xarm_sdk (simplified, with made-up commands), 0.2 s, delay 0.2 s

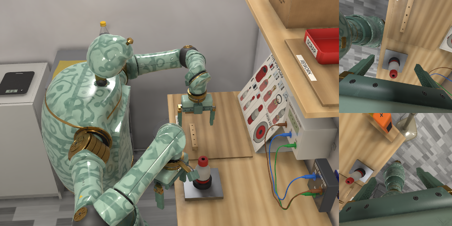R 334 -334 312, 0 0 -100, -50 -87 0, 110. L 404 65 241, -1 0 -100, 99 14 -1, 110. Base. Camera 386 -1090 1216, -6 78 -63, 100 6 -2
right.set_servo_cartesian([333.7, -334.0, 311.8, -179.9, 0.1, -30.1])
right.set_gripper_position(850)
left.set_servo_cartesian([404.0, 65.3, 241.3, -179.3, -0.2, 98.0])
left.set_gripper_position(850)
base.move(0.0, 0.0, 0.0)

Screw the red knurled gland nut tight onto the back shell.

finish()
